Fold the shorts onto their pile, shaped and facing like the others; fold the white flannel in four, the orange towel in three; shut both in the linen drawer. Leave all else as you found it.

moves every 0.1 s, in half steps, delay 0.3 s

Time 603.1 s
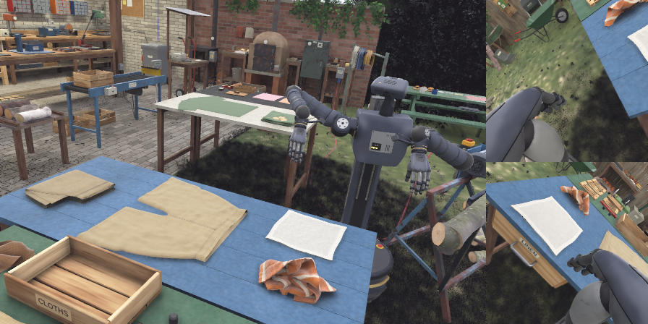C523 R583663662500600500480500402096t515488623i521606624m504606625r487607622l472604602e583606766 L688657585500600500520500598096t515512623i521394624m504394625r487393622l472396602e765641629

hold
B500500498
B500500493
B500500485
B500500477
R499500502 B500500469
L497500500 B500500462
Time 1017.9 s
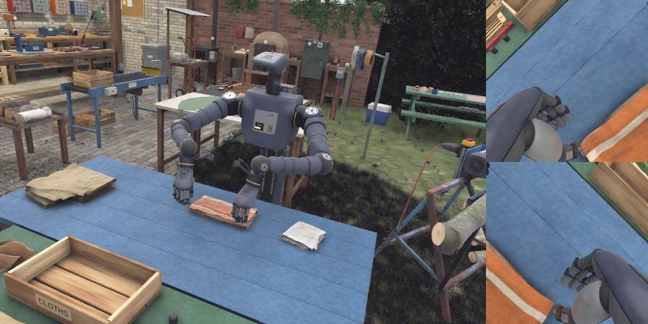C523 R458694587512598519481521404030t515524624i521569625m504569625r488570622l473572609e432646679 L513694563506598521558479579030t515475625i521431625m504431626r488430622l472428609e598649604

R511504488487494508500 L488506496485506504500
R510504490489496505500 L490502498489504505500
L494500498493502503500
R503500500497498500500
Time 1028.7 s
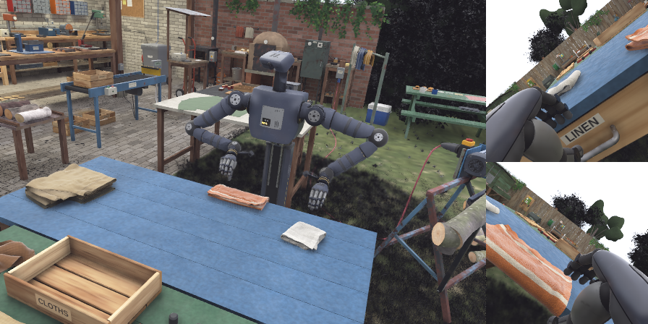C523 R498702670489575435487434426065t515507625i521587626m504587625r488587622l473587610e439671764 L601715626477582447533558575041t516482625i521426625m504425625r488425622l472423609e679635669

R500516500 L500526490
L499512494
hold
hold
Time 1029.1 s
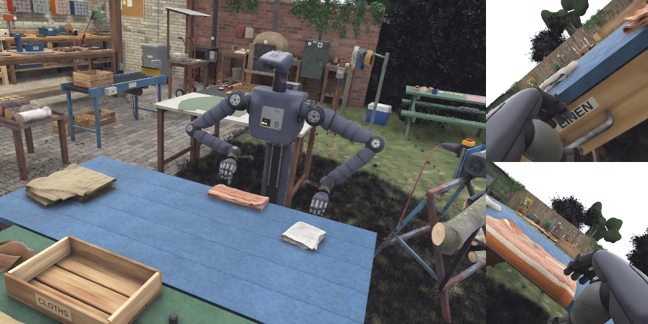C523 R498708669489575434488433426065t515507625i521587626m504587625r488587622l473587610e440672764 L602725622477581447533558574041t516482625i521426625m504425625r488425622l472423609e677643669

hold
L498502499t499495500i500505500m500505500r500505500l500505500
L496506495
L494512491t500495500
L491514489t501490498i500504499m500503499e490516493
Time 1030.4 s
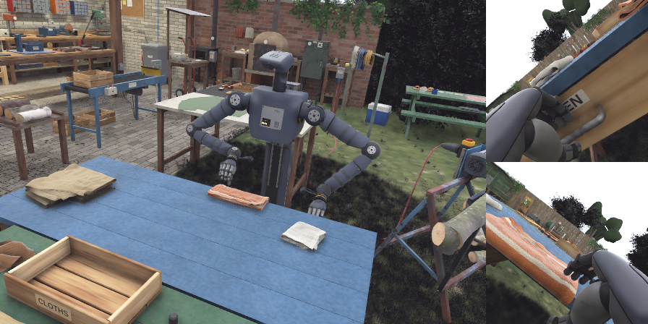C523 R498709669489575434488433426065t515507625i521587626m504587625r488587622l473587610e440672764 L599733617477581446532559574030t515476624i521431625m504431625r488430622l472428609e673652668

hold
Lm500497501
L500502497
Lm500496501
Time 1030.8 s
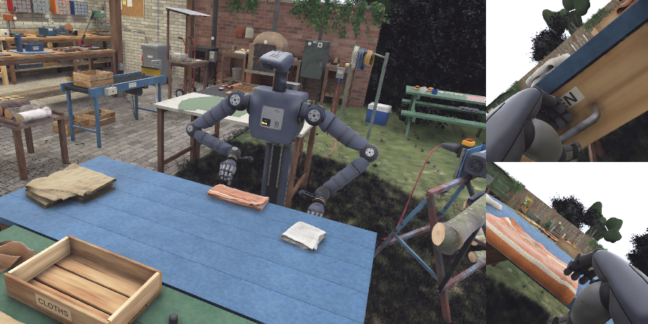C523 R498708670489575434488433426065t515507625i521587626m504587625r488587622l473587610e440672764 L597736615477581446532559574029t515476624i521431625m504433625r488430622l472428609e672655668

Lt500495500i500504500m500502501r500505500l500505500
Lt500494500m500504500r500506500
Li500505500r500506500l500505500
Lt500495500i500505500m500505500r500506500l500505500
Lt500495500i500505500m500505500r500506500l500505500
Lt500495500i500505500m500505500r500506500l501505500
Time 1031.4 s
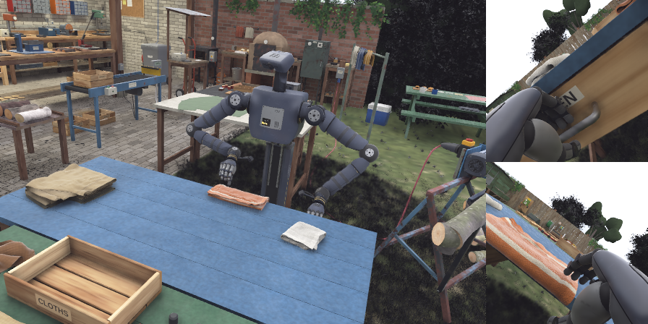C523 R498709670489575434488433426065t515507625i521587626m504587625r488587622l473587610e440672764 L597736615477581446532559574023t515473625i521434625m504435625r488434622l472432609e672655668

Lt500495500i500505500m500505500r500506500l501505500
Lt500500499i500505500m500505500r500506500l500505500
Lt500501499i500505500m500505500r500506500l500505500
Li500505500m500505500r500505499l500505500
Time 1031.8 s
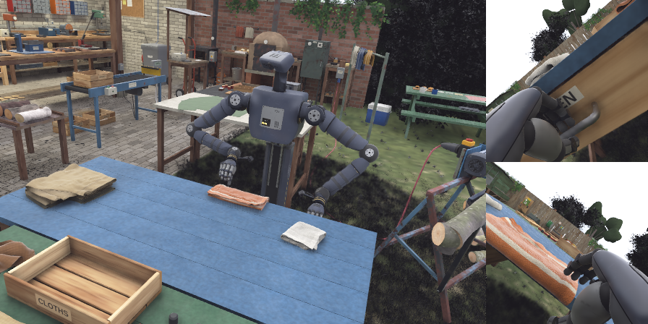C523 R498709669489575434488433426065t515507625i521587626m504587625r488587622l473587610e440672764 L597736615477581446532559574014t515468625i521439625m504440625r488440622l472437609e672655668

Li500505500m500505500r500501499l500505500
Lt501491498i500504498m500501499r500503499l500505500
Lt503475491i499511494m500504496r501504498
Lt505462482i499517490m501508494r501506497
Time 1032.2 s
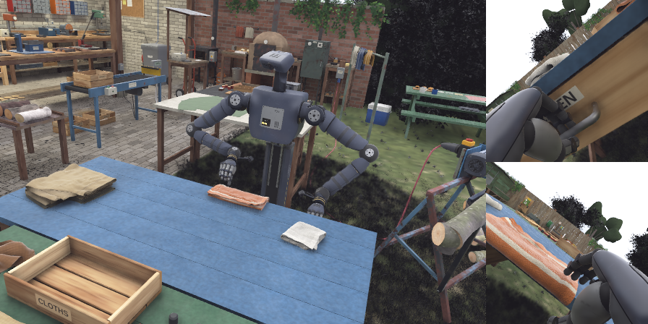C523 R498709669489575434488434426065t515507625i521587626m504587625r488587622l473587610e440672764 L597736615477581446532559574008t515468624i521445626m504446625r487446623l472443609e672655668

Lt505461479i499519490m501510494r501508496l501502499
Lt505463480m501510495l501503499
Lr501507497
hold
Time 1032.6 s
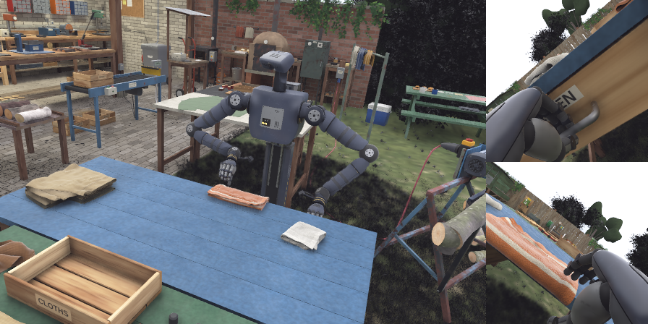C523 R498709669489575434488434426065t515507625i521587626m504587625r488587622l473587610e440673764 L597737614477581446532559574001t515464623i520449624m504448624r488447622l472448609e671655668

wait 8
L502494504
L503494509
L507494515
L508494520
L512494525t504464480m500509495r501508496l502504499
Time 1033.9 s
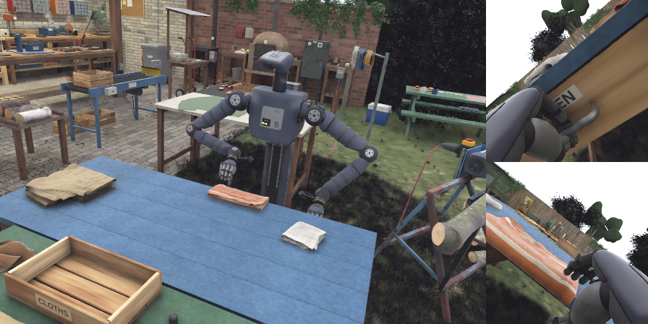C523 R498709669489575435488434426065t515507625i521587626m504587625r488587622l473587610e440672764 L597737615477581446533559574000t515464623i519449624m505449624r487447622l472448609e671655668

L511494527
L511494527
L512494528
L511494527
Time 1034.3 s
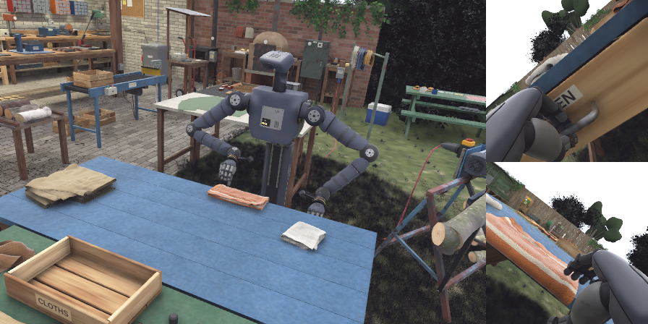C523 R498709669489575435488434426065t515507625i521587626m504587625r488587622l473587610e440672764 L598737617477581446533559574000t515464623i519449624m505449624r487447622l472448609e672655668

L510494524
L510494521
L509494518
L505494513
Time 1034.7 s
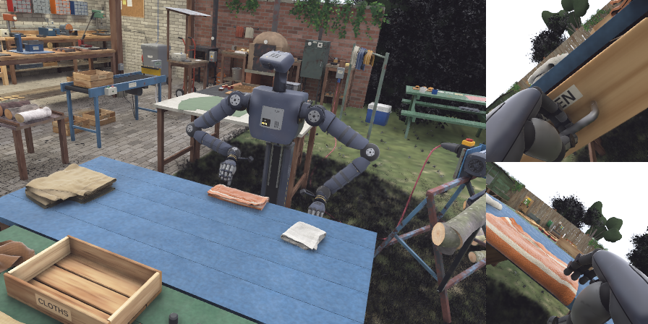C523 R498709669489575435488434426065t515507625i521587626m504587625r488587622l473587610e440672764 L600737621477581446533559574000t515464623i519449624m505449624r487447622l472448609e673654670

hold
hold
L506494516i500518491r502509496l502504498
L510494524
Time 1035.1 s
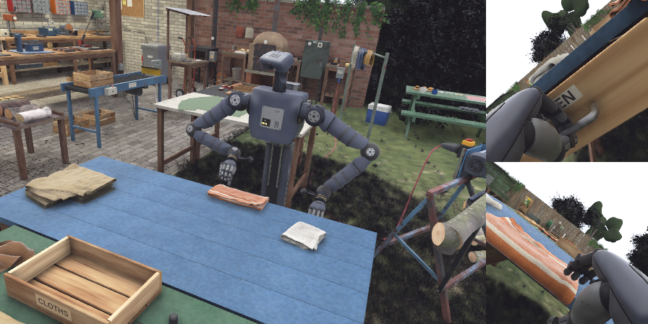C523 R498709669489575435488434426065t515507625i521587626m504587625r488587622l473587610e440672764 L601737623477581446533559574000t515464623i519449624m505449624r487447622l472448609e674653670

L513494534
L516494540i499517492m499508496
L520494545
L520494548
L521496551
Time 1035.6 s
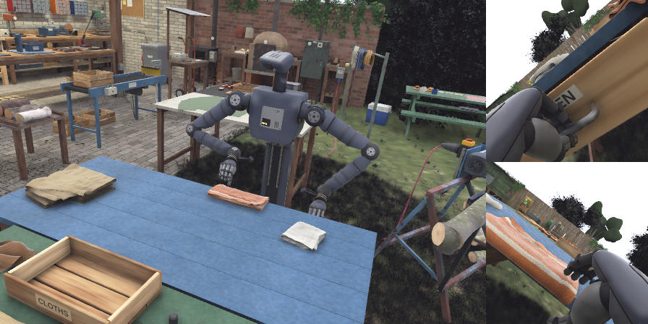C523 R498709669489575435488434426065t515507625i521587626m504587625r488587622l473587610e440672764 L602737626477581446533559574000t515464623i521449624m505449624r487447622l472448609e674653671

L521496551
L521494551m502507496
L521496551
L521496551
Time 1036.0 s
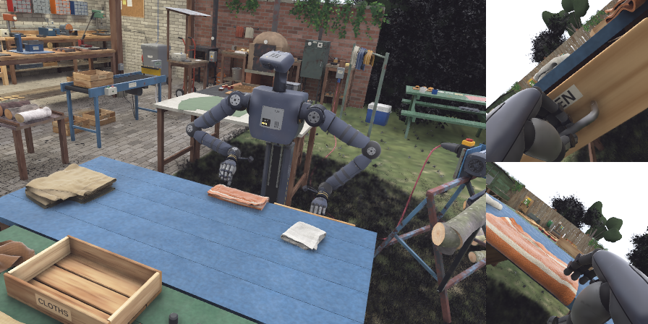C523 R498709669489575435488434426065t515507625i521587626m504587625r488587622l473587610e440672764 L605737633477581446533559574000t515463623i520449624m503449625r487447622l472448609e676651673

L521496551
L521496551
L521496551
L521496551e502498504
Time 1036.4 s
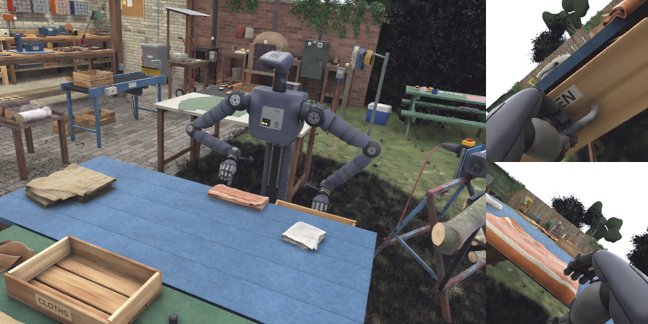C523 R498709669489575435488434426065t515507625i521587626m504587625r488587622l473587610e440672764 L609737642477580445533559574000t515463623i520448624m505449625r487447622l472448609e677651675

L521496551
L518496547
L518496544
L515496537
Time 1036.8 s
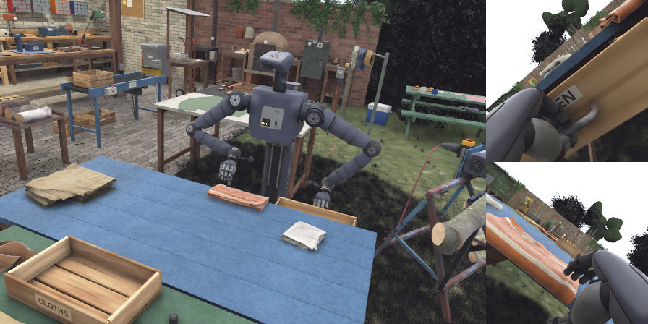C523 R498709669489575435488434426065t515507625i521587626m504587625r488587622l473587610e440672764 L613737651477580445533559574000t515463623i520448624m505449625r487447622l472448609e678650676

L512496532t504464481i499516492m500508496r502510495
L507496522
hold
Li497515493
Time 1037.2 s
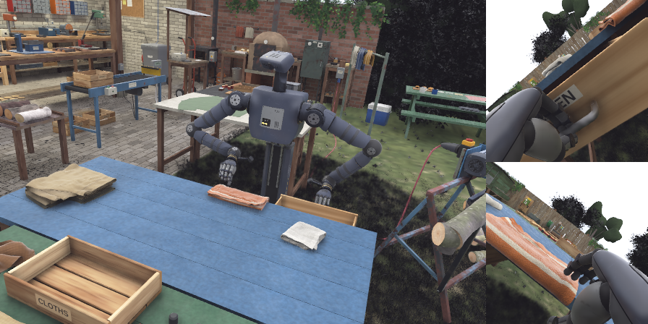C523 R498709669489575435488434426065t515507625i521587626m504587625r488587622l473587610e440672764 L616737658477580445533559574000t515463623i520448624m505449625r487447622l472448609e678651678

hold
Li496513494r501509495
L503496517i493510495
L505496521i493512494
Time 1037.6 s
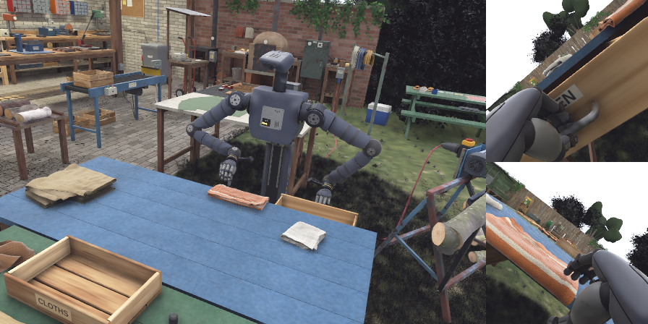C523 R498709669489575435488434426065t515507625i521587626m504587625r488587622l473587610e440672764 L617737660477580445532559574000t516463623i524449624m505449625r488447622l473448609e678651678

L507496522i496515493l502505498
L508494520t504465481i497516492l503506498
L507494522
L505494521i493513494
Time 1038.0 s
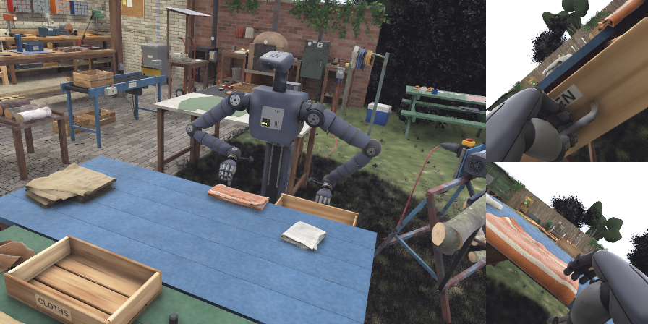C523 R498709669489575435488434426065t515507625i521587626m504587625r488587622l473587610e440672764 L617737661477581445533559574000t515463623i523448625m505449625r488446622l472447609e678651679

L505494521t504465481i496515493l503506498
L507494522i498516492
L507494522i500517491l504506497
L507494522
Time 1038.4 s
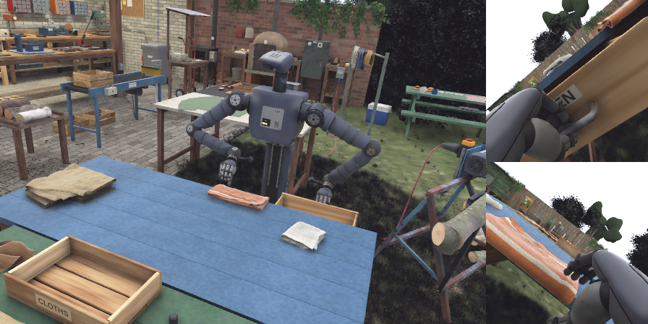C523 R498709669489575435488434426065t515507625i521587626m504587625r488587622l473587610e440673764 L618737663477581445533559574000t515463623i522448625m505449625r488447622l472448609e679651679

L507494522
L506494523i498515493l503505498
L506494523
L504494522i497514494
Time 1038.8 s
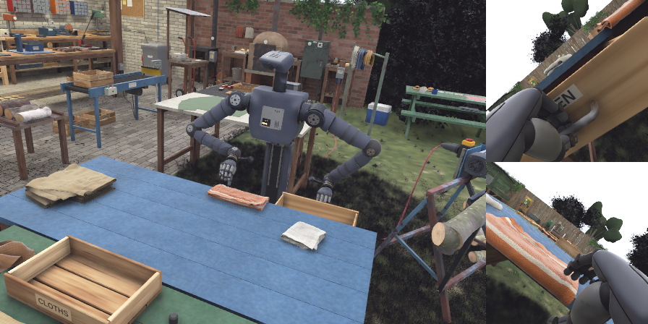C523 R498709669489575435488434426065t515507625i521587626m504587625r488587622l473587610e440672764 L619737665477580445533559573000t516463623i521449624m505449625r488447622l473448609e679651680

L504494522i493512494
L504494522
L506494523t504465481i495514493
L507494522i499516492
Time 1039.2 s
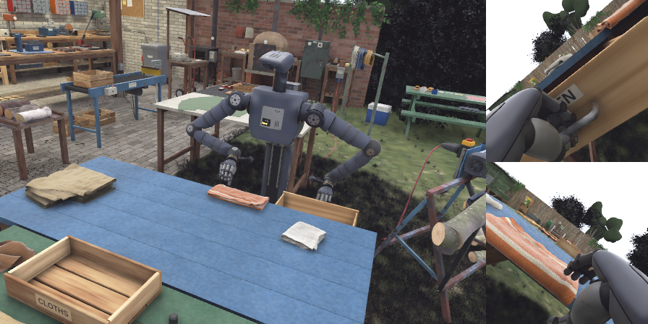C523 R498709669489575435488434426065t515507625i521587626m504587625r488587622l473587610e440672764 L621737667477581445532559574000t516463623i527449625m505450625r488447621l473448609e679651681

L507494522
L505494521
L507494522i502517492
L507494522
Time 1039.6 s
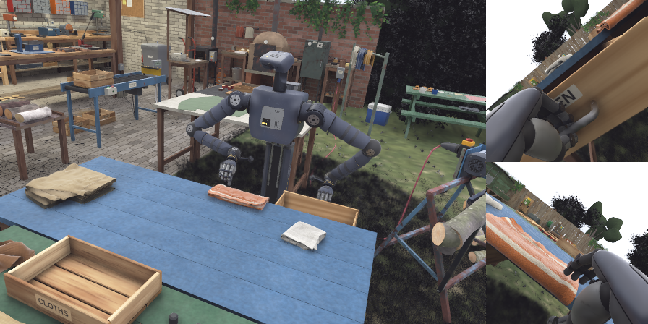C523 R498709669489575435488434426065t515507625i521587626m504587625r488587622l473587610e440672764 L621737670477581445533559574000t516463623i522449625m505450625r488447622l473448609e679652681

L507494522
L506494523
L506494523i499516492l502505498
L504494522
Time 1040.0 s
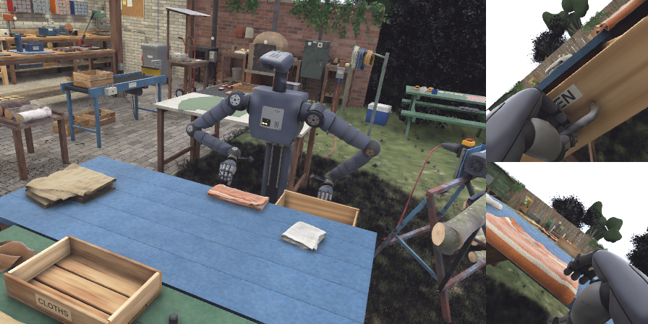C523 R498709669489575435488434426065t515507625i521587626m504587625r488587622l473587610e440672764 L622737672477581445533559574000t516463623i519449624m505450625r488447622l473448609e679652682

L504494522i498515493
L506494523i496512494
L504494525
L504494522
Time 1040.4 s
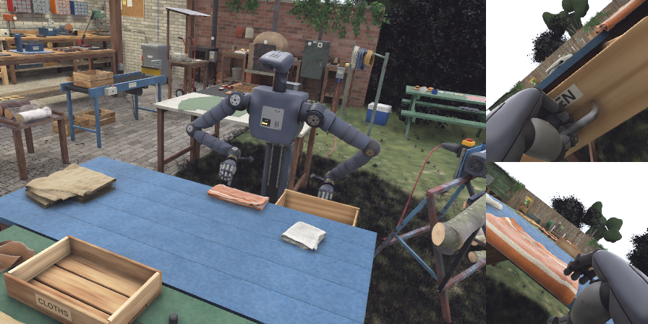C523 R498709669489575435488434426065t515507625i521587626m504587625r488587622l473587610e440672764 L623737674477580445533559574000t516463623i523449625m505450625r488447622l473448609e679652683

L504494522i496514494
L506494523
L506494523
L505494521i497515493l503506497
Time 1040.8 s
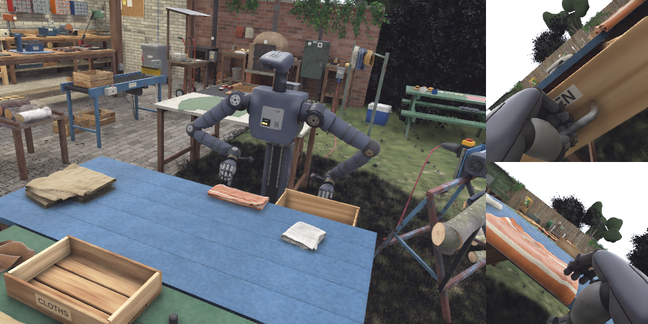C523 R498709669489575435488434426065t515507625i521587626m504587625r488587622l473587610e440672764 L624737676477581445533559574000t515463623i523448625m505450625r488447622l473448609e679653684

L505494521
L506494523
L506494523
L506494523
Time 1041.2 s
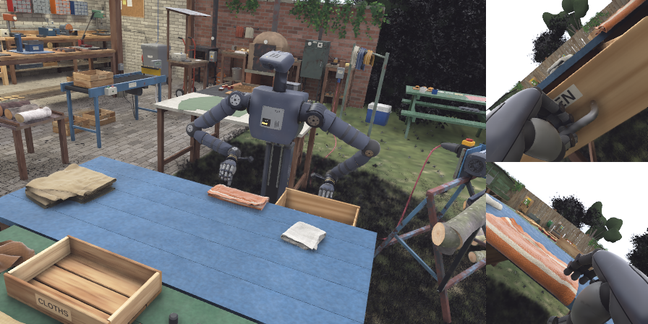C523 R498709669489575435488434426065t515507625i521587626m504587625r488587622l473587610e440672764 L625737678477580445533559573000t515463623i523448625m505450625r488447622l473448609e679653685

L504494522
L504494522
L506494523
L506494523t505465481i495515492l504506497
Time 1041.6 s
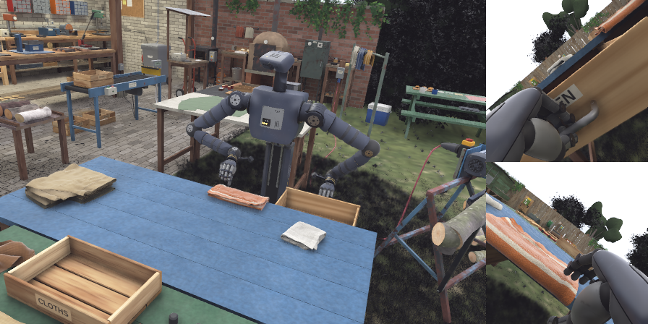C523 R498709669489575435488434426065t515507625i521587626m504587625r488587622l473587610e440672764 L626737680477580445533559574000t516463623i525449625m505450625r488447621l473448609e679654685

L506494523
L506494523
L506494523l504505498
L506494523
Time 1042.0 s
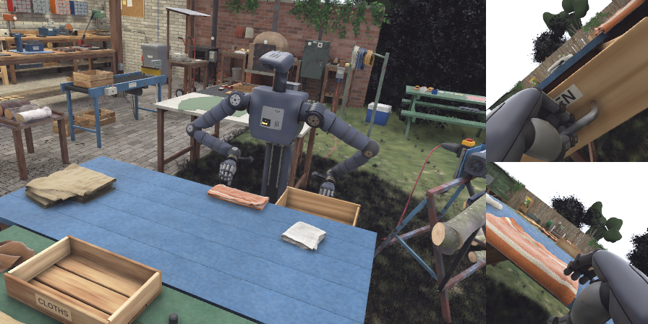C523 R498709669489575435488434426065t515507625i521587626m504587625r488587622l473587610e440672764 L627737683477580445533559574000t516463623i523449625m505450625r488447621l473448609e679654686

L506494523
L504494522
L504494522t506466482i502516492l503504498
L506494523
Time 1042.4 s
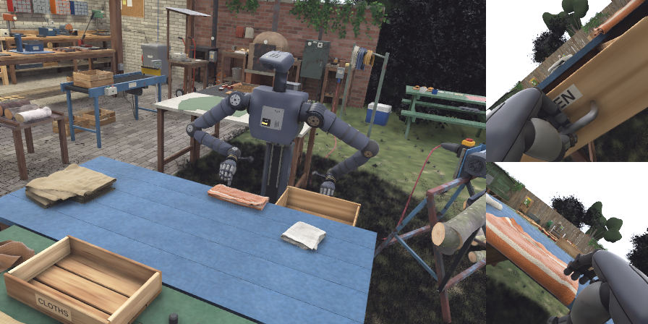C523 R498709669489575435488434426065t515507625i521587626m504587625r488587622l473587610e440672764 L628737685477580445533559573000t515463623i518449624m505450625r488447621l473448608e679655687

L506494523
L506494523
L504494522l502503498
L504494522
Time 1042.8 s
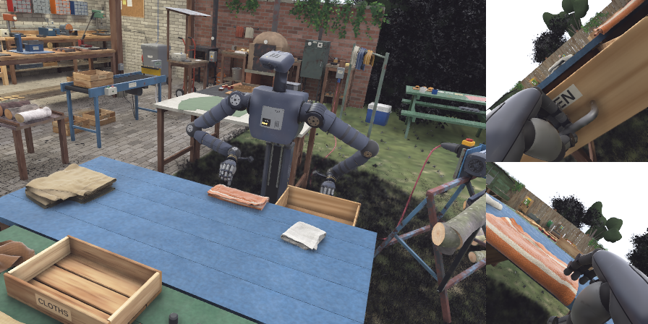C523 R498709669489575435488434426065t515507625i521587626m504587625r488587622l473587610e440672764 L629737687477580445533559574000t515463623i518449624m505450625r488447621l473448608e679655688

L504494522
L506494523
L506492523
L504492522t505466482l501503499
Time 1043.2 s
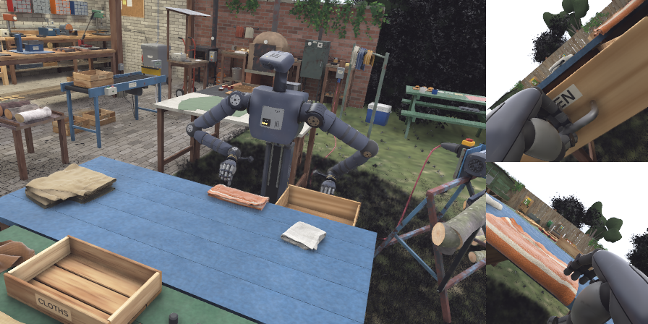C523 R498709669489575435488434426065t515507625i521587626m504587625r488587622l473587610e440672764 L630737690477580445533559574000t515462623i519449624m505450625r488447621l473447608e679656689

hold
hold
hold
L499498502500500500500
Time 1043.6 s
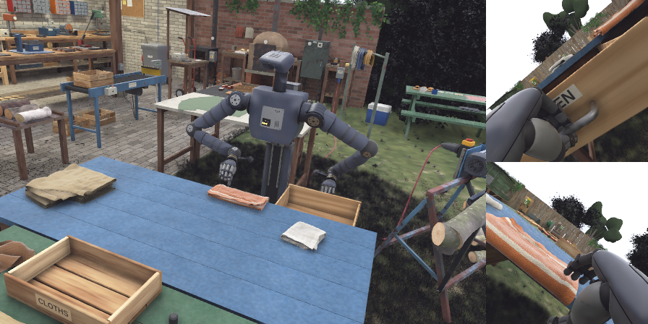C523 R498709669489575435488434426065t515507625i521587626m504587625r488587622l473587610e440673764 L631737692477580445533559574000t515462623i519449624m505450625r488447621l473447608e679656690

hold
hold
Li501515493m500505497l500503499
L500500500500500500500
hold
